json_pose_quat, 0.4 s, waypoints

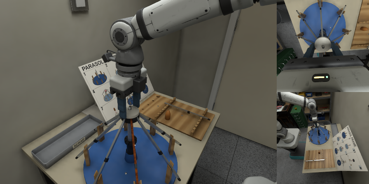R 510 97 228, 1 -1 -100, 11 -99 1, 57. Base. Camera 208 404 537, 57 -65 -50, -75 -66 1
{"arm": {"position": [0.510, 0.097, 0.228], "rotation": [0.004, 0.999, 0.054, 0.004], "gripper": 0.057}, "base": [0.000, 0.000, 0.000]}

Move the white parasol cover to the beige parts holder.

{"arm": {"position": [0.509, 0.091, 0.273], "gripper": 0.045}}
